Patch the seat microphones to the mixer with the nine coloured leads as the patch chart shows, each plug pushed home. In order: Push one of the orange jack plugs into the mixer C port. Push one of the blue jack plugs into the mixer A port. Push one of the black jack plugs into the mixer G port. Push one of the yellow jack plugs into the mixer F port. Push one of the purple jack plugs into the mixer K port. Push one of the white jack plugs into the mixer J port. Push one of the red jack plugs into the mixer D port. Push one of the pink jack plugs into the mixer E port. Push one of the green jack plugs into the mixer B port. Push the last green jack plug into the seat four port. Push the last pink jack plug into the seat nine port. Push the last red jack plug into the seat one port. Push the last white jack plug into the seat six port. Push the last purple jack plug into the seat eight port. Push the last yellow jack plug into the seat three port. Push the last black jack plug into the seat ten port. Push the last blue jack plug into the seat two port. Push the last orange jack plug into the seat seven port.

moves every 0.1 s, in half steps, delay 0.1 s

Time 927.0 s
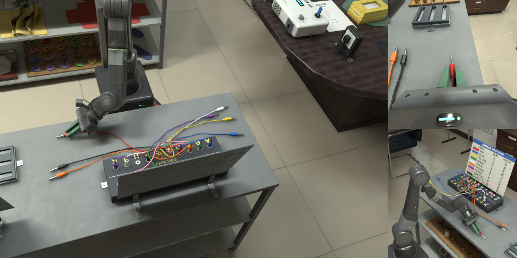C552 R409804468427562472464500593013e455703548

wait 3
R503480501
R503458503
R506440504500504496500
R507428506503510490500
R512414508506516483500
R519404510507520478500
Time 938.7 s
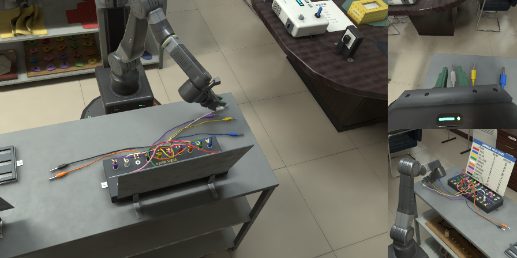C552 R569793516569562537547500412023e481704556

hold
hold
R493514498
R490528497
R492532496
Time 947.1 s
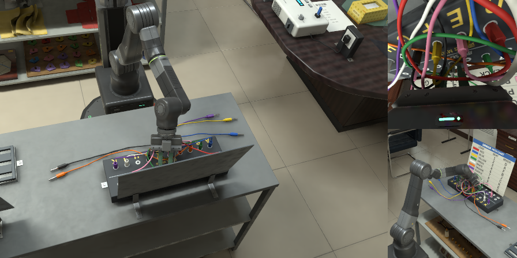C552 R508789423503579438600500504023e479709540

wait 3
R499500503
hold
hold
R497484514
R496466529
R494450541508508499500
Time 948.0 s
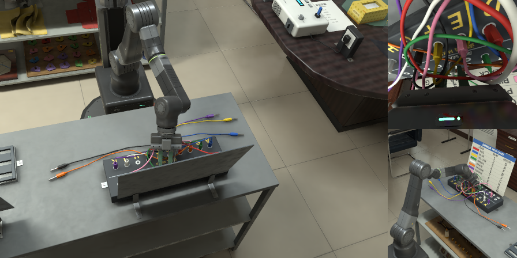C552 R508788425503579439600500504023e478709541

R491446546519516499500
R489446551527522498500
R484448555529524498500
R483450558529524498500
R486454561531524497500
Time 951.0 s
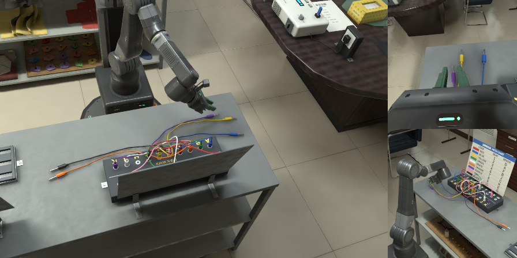C552 R557790504573564525532500405023e474701559

R498532501
R498516501
R498504501
hold
hold
R496514501500498500500
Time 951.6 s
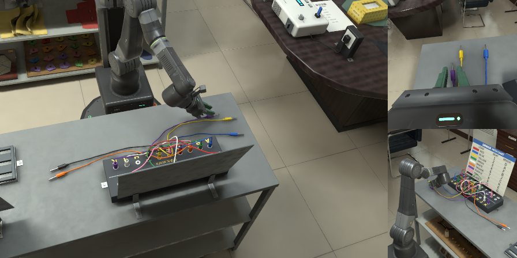C552 R557796504575562524530500405023e475703556

R494528500500494500500
R494534500
R496530501
R499522503
R498514501
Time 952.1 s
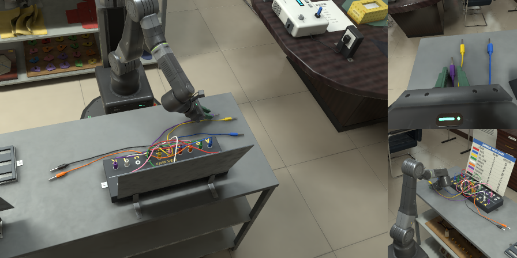C552 R556803504574562526532500405023e478704552

R498506501
hold
hold
R499500503500500500477
hold
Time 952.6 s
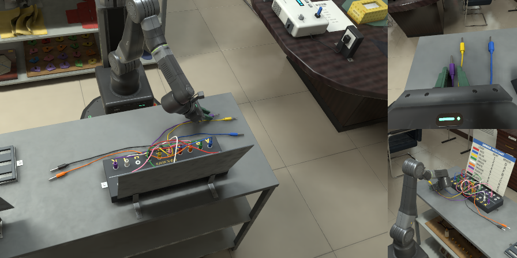C552 R556804504574562526532500405023e478705551

hold
hold
hold
hold
hold
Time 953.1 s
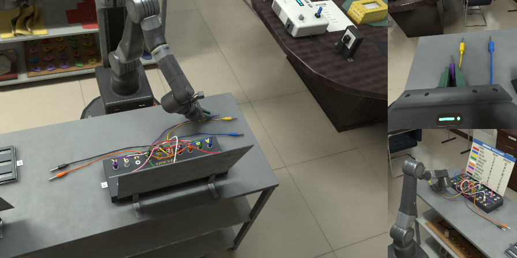C552 R556804504575562525532500405013e478705551

hold
R498482501
R496462500
R492440501496494506500
R490428502493490511500
R487414500492484518500
R482406496489478523500
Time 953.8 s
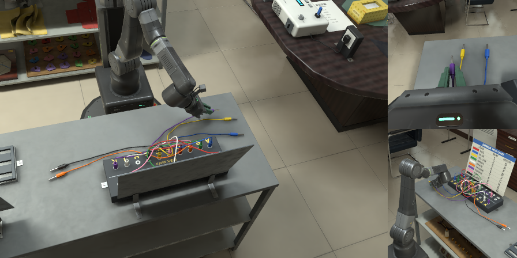C552 R555793504571565527536499407013e475702557

R472402493488476526500
R462406489486476526500
R447418477484476527500
R432430467484476525500
R419444460483474523500
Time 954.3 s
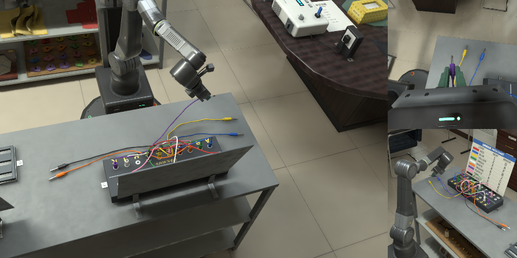C552 R546769501547583530555500416014e472700562

R409458455483474523500
R405472450480476522500
R401480447479476523500
R401486445478474521500
R402490443478474521500
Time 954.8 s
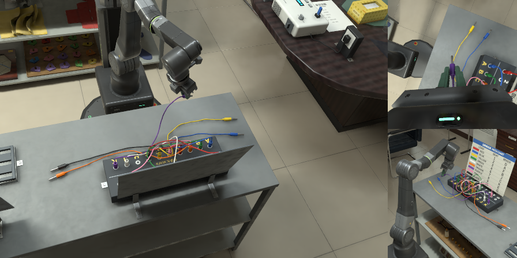C552 R522758489522595522572500430013e470701560

R406492437475476520500
R410490431475476518500
R418488424475474518500
R426488415474474516500
R443488404473474514500
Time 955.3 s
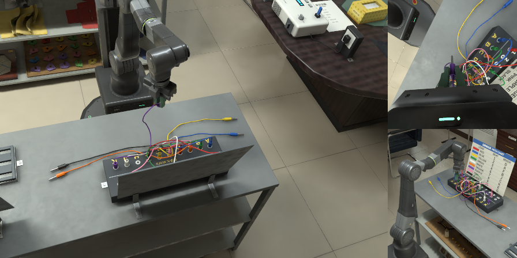C552 R498754471502600504586500449013e468701557

R460488398471474513500
R483488391471476513500
R499488389470476511500
R509490388469474509500
R511494387469474507500
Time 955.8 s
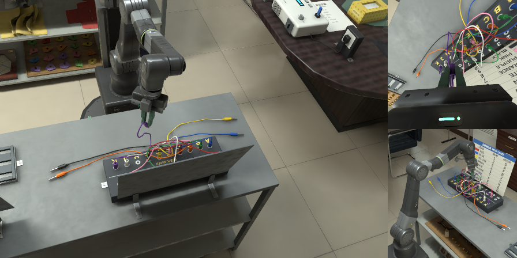C552 R490751444493597478595500469013e472705545

R509504388468474506500
R510520394470474505500
R508554423469476503500
R503588452468476501500
R499598479470478500500
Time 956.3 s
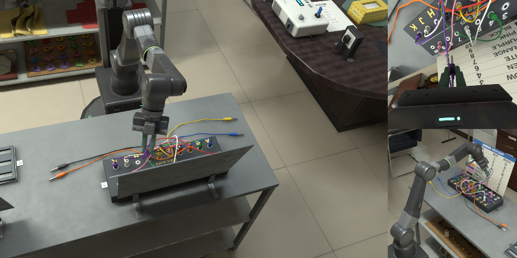C552 R492755416495588452600500491013e475711534

R498596494477480500500
R493586505487488500500
R489570510496496500500
R483546517
R480524520
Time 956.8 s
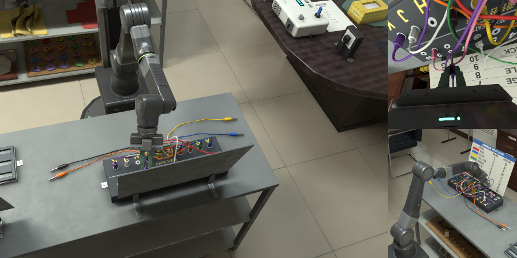C552 R491778414502578438600500504013e472709538

R486508514
hold
hold
hold
R497502503
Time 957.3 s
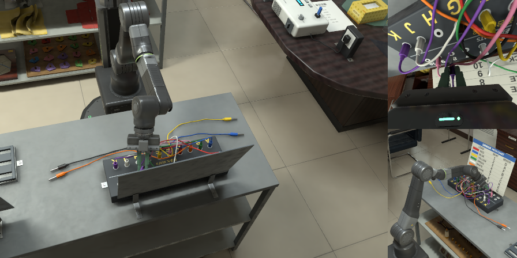C552 R488782416502578438600500504013e471708539

R498504505
R498506505501500502500
R499508503
R501516502
R501522502
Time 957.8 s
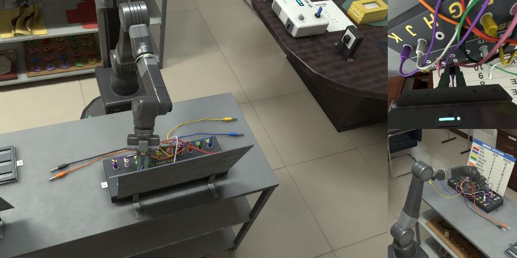C552 R488783417502579438600501504013e471708539

R498528501
R498534501
R498540501
R499540503
R498536501
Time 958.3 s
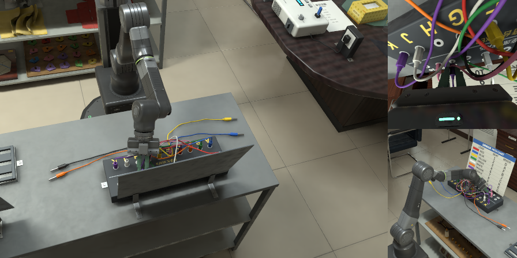C552 R488788417502577436600501504013e472709538

R498518501
R498508501
R499498503
R499496503
hold
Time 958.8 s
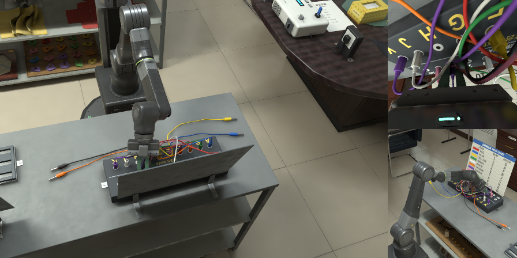C552 R488790417502578438600501504013e472709537

hold
hold
R498496501500500500510
R498496501500500500509
hold
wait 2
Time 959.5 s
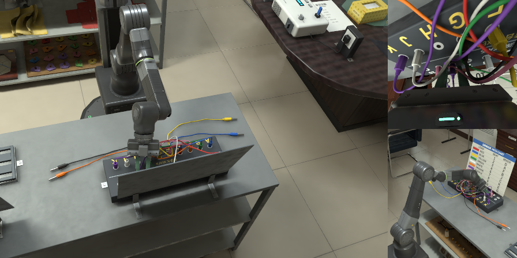C552 R488790417502579438600501504022e472709537

hold
R499482515
R498466529502500499500
R494450543508508499500
R491444550517516500500
R486440559523522500500
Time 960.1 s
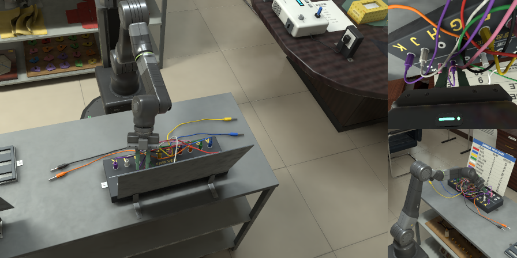C552 R488784422501580440600501502022e470706542

R483440564527524498500
R492446569528526496500
R507456572528526496500
R531470572528526496500
R551482569528526494500
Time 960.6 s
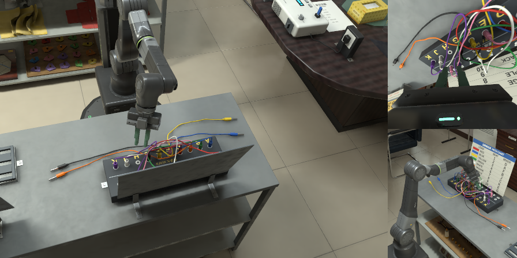C552 R486769439492592461598500480022e469703550

R564492564529526491500
R570498562528526490500
R573500558526526488500
R572500556526526488500
R573504554527526486500
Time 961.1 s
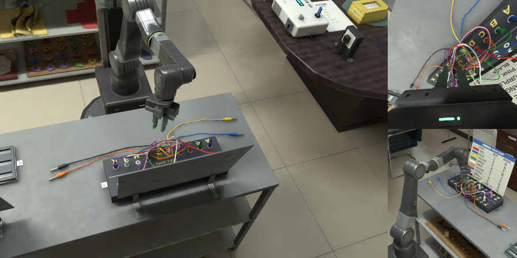C552 R502767456493599487591500458022e474704550

R576506551526526484500
R576506551523526483500
R576506549523526483500
R576506549523526481500
R576506549520526480500
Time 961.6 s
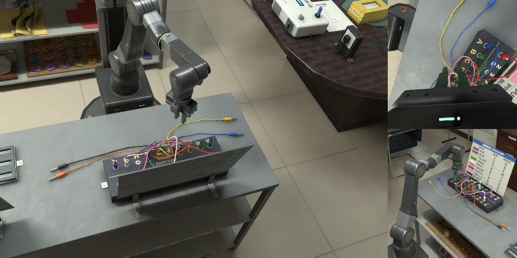C552 R522769469507599509578500437022e479706548

R576508549520526480500
R575508547520526478500
R574510545519526476500
R575510547517526477500
R575512547515526477500
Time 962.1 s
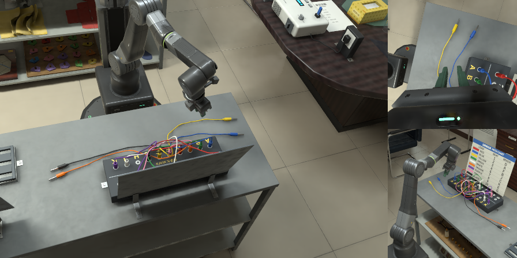C552 R543771481529593522561500420022e481706550

R575514547514528475500
R572516546514528474500
R570518544511526472500
R570522544509526473500
R567530543509526473500
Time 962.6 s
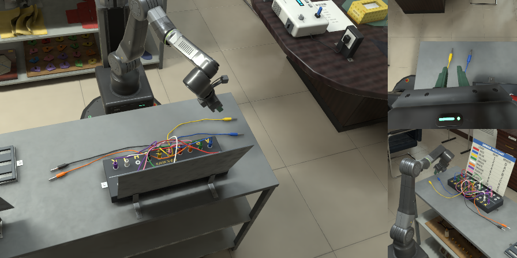C552 R563775493554581523540500408022e480704555

R556546537509526471500
R542558527507526472500
R523560515505522479500
R508558505503516484500
R500546500
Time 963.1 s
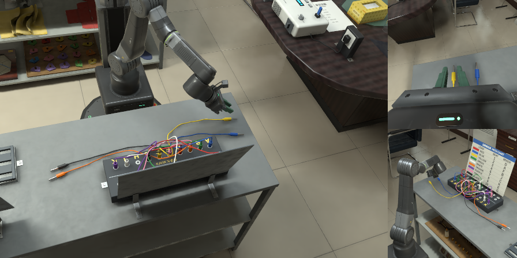C552 R576788502575565514518500402022e481703558

R498532501
R498516501
hold
hold
hold
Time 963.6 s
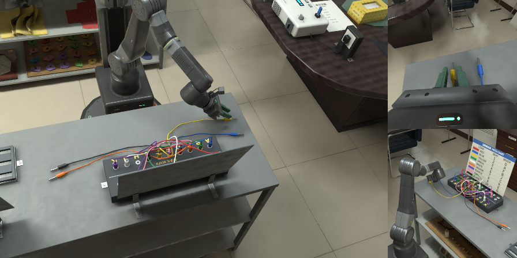C552 R576796501578562512515500401022e483705555

hold
R496514501
R496528501500502500500
R496534501
R496530501
R498522501
R498514501
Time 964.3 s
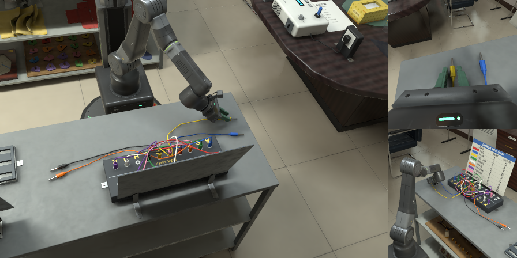C552 R576802502578562511514500401022e485706553

R498506501
hold
hold
R498498501500500500478
hold
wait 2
